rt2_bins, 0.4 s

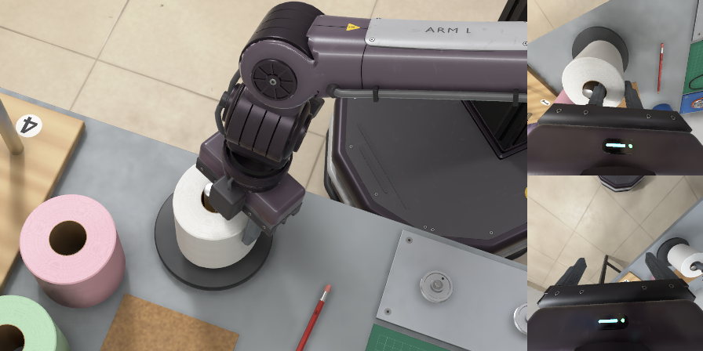R 504 -93 277, 0 0 -100, 0 100 0, 110. L 613 221 123, 15 5 -99, -34 94 -1, 33. Camera 769 536 1020, -21 -36 -91, -90 43 4

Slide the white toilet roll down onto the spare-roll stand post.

0 128 128 128 128 128 128 0 128 129 109 128 128 128 188
